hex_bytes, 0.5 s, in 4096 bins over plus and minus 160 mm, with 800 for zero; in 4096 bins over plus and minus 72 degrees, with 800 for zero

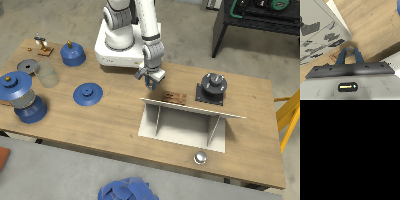R 34 829 640, -1 100 -1, -81 0 59, 28. Base. Camera 989, 3 83 56, 100 -4 0

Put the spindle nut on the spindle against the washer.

39145272F7F97FB718FC2800800800
